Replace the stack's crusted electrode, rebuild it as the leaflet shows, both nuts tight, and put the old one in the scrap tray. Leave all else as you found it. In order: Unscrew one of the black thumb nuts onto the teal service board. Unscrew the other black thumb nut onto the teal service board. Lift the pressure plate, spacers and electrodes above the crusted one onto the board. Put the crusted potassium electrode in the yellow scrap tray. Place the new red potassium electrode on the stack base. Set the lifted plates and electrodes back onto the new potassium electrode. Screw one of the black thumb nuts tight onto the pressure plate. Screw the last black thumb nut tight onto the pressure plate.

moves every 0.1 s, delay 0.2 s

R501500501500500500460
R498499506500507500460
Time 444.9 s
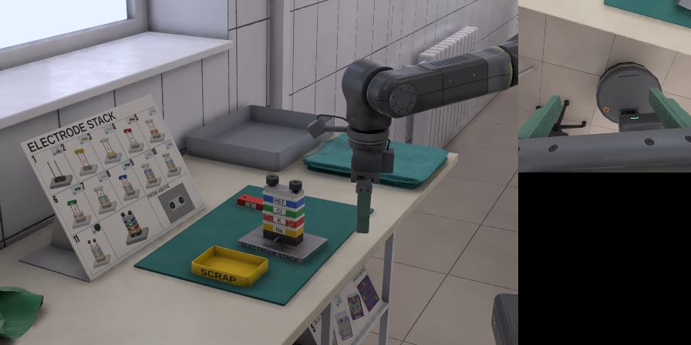C521 R543636557500600500515500599110e630554576

R494497514500518500460
R490496524500530500460
R487495533500541500460
R485495538500548500476
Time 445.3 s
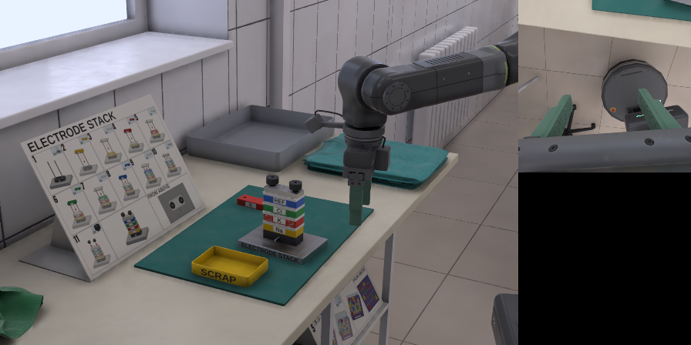C521 R542635559500600500527500596082e630554577

R484495539500550500500
R484495539500550501500
R484494539500550501500
R484494540500551500500
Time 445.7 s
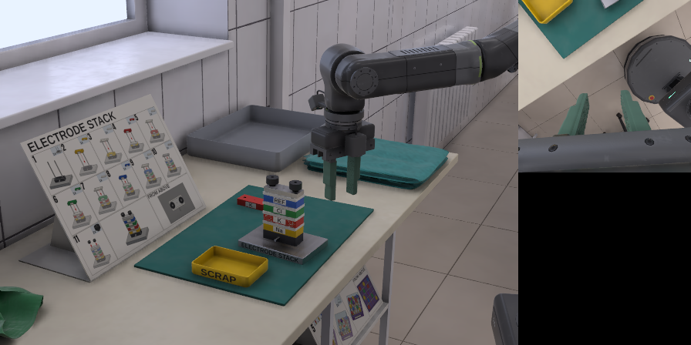C521 R534633577500600499588500548040e625555579

R484494540501551500500
R484495539501550500500
R485495539500550500500
R484495539500551500500
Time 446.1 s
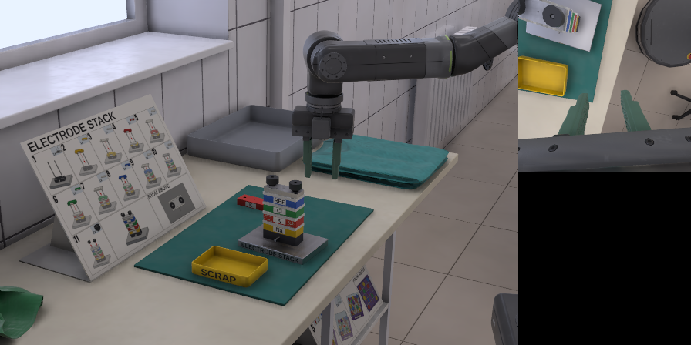C521 R527631593500600500598500482040e618556582

R484494539501551500500
R485497538501549500500
R486503536500546500500
R490510526500534500500
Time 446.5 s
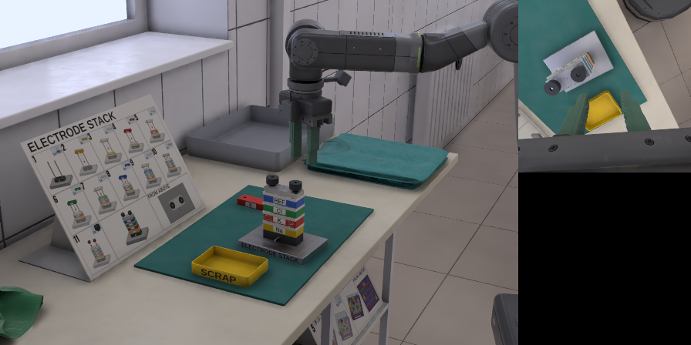C521 R519628612500600500549500413040e609559587

R496517512501516500500
R500514502501504501500
hold
hold
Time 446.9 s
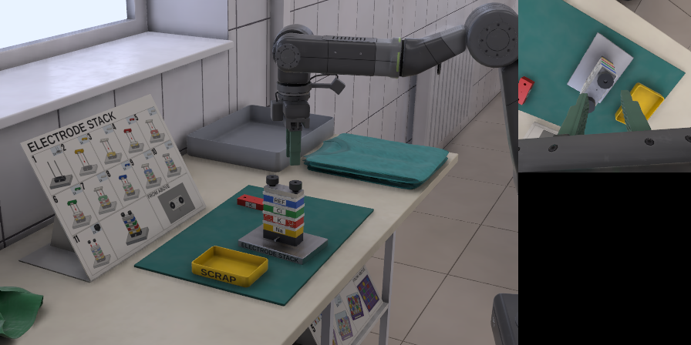C521 R515633621501600500511499401040e601563591

hold
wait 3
R502499499
hold
hold
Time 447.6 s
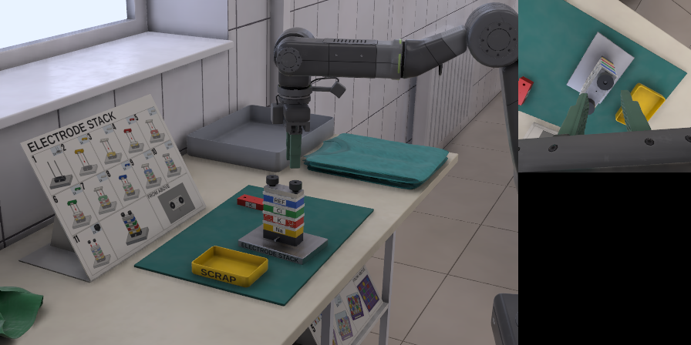C521 R515634621500600500511500401040e602563591

hold
R503509500
R506519499
R505524499
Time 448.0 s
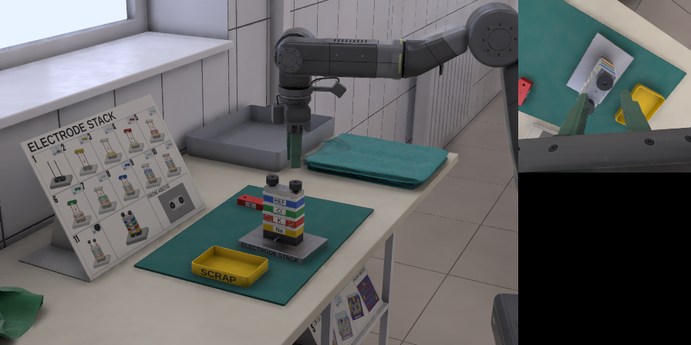C521 R515635621500600500511500401040e602562591

R502523500
R501518500
R501512500
R501506499
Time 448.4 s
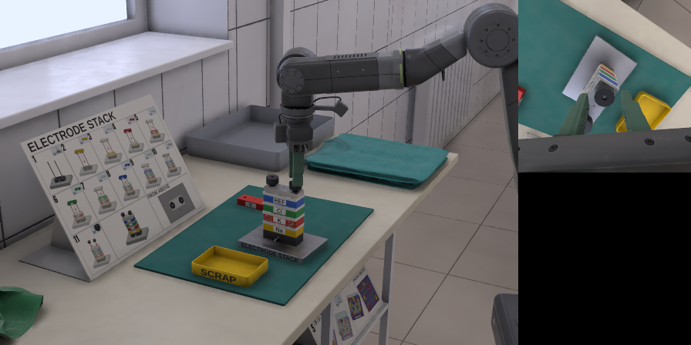C521 R516645621500600500511500401040e601563591

hold
R501499500
hold
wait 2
R501499500500500500492
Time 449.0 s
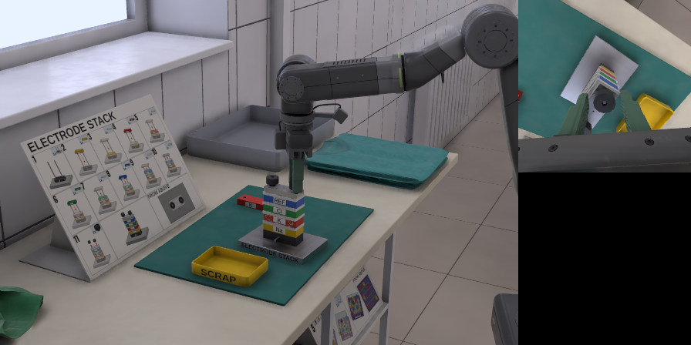C521 R516648621500600500511500401040e600563591

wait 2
R501499499500500500492
R501499499500500500492
R501500500500500500492
hold
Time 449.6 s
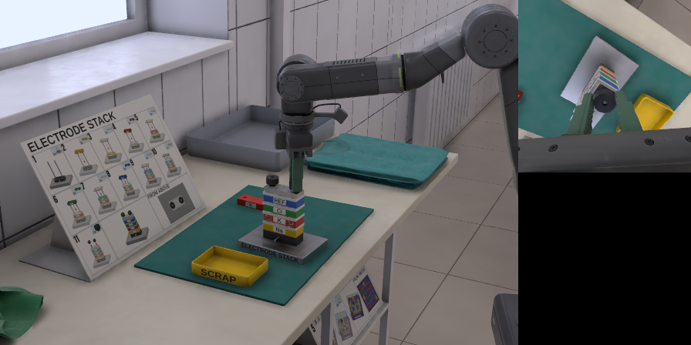C521 R516648621500600500511500401028e600563591

hold
R501500500500497500492
R501500500500492500500
R501500500500481500500
R501499500500467500500
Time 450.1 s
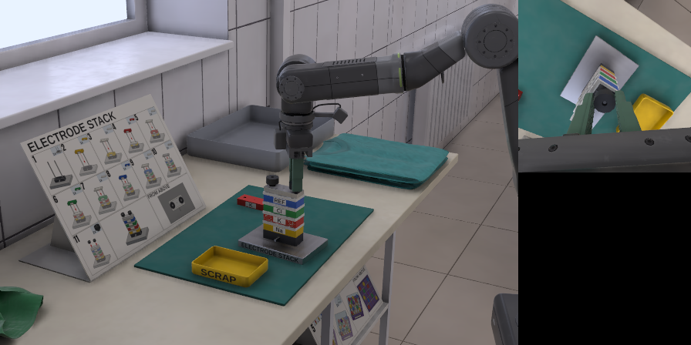C521 R516648621500600500512500401026e600563591

R501499500500456500500
R501499500500450500500
R501499500500447500500
R501499500500446500500
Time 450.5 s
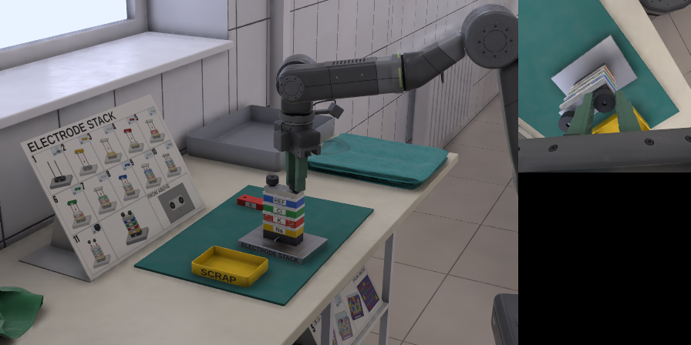C521 R516648621500600500555500417026e600563591

R501499500500446500500
R501499499500446500500
R501499499500446500500
R501499500500445500500
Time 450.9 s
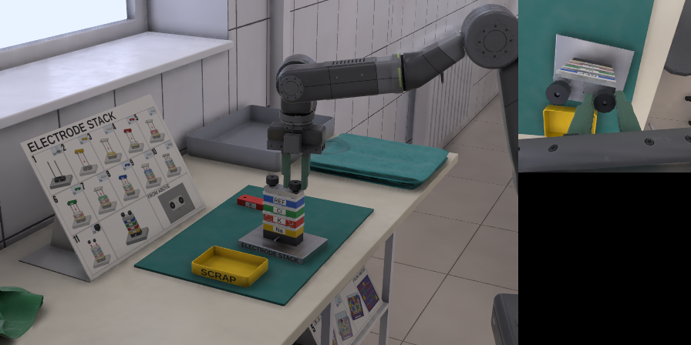C521 R516648621500600500599500483026e600563591

R501499500500445500500
R501499500500446500500
R501499500500446500500
R501499500500446500500
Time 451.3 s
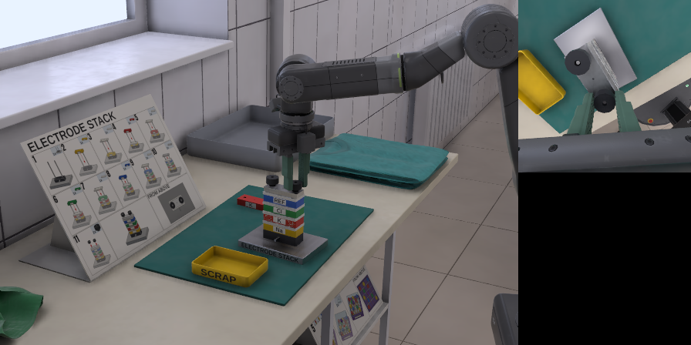C521 R516648621500600500578500562026e600563591

R501499500500446500500
R501499500500446500500
R501499500500446500500
R501499500500445500500
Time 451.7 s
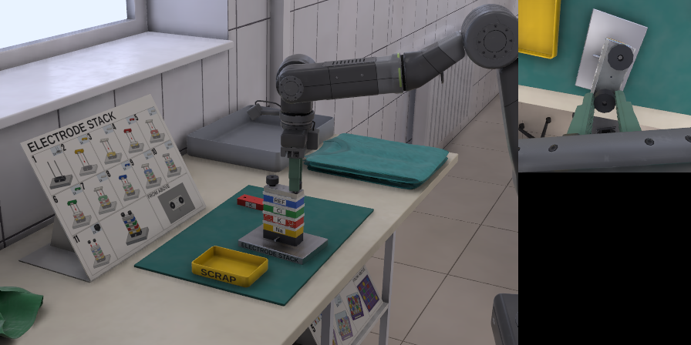C521 R516647621500600500518500598026e600563591

R501499500500445500500
R501499500500446500500
R501499500500446500500
R501499500500446500500
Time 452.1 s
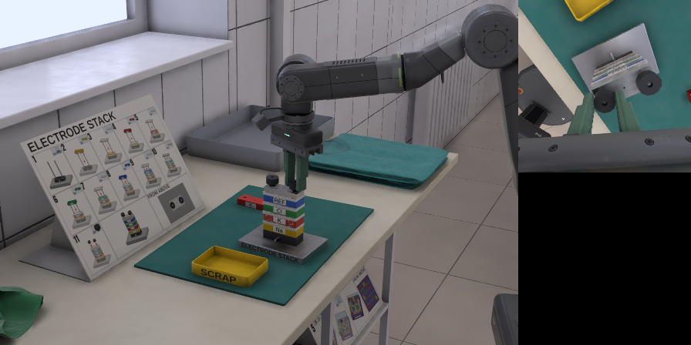C521 R516647621500600500439500579026e600563591

R501499500500446500500
R501499500500446500500
R501499500500446500500
R501499500500445500500
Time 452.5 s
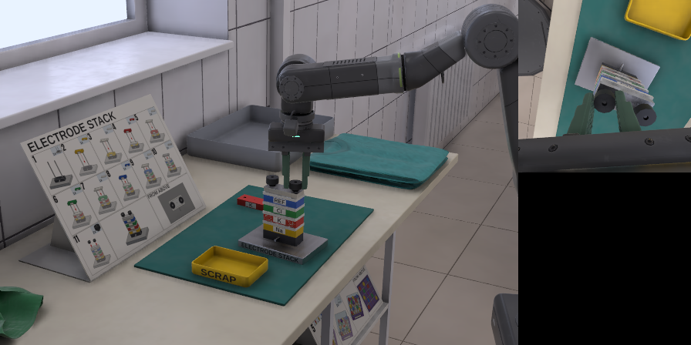C521 R516647621500600500400500499026e600563591

R501499500500448500500
R501499500500453500500
R501499500500465500500
R501500500500484500500
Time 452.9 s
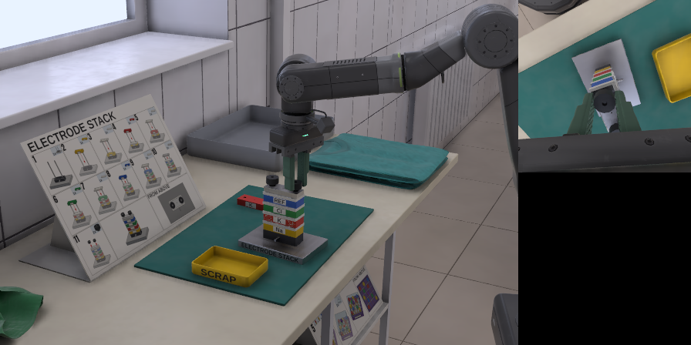C521 R516647621500600500426500433026e600563591

hold
hold
R501500500500500500510
R501500500500500500507
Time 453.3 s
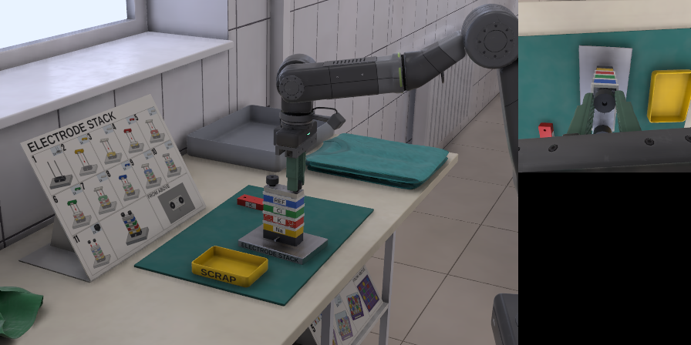C521 R516647621500600500459500409026e600563591

hold
hold
R501499500500503500500
R501498500500519500500
R501499500500536500500
